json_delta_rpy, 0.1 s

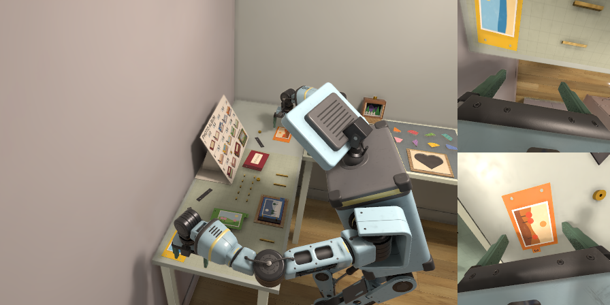R 314 -776 48, 1 0 -100, 98 -21 1, 110. L 660 224 92, 1 -1 -100, -98 20 -1, 108. Base. Camera 418 1006 1222, 10 -78 -61, -99 -13 0

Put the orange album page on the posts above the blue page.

{"right": {"position": {"x": 1.2, "y": 2.6, "z": -9.5}, "rotation": {"roll": -0.5, "pitch": 0.2, "yaw": 0.8}}}
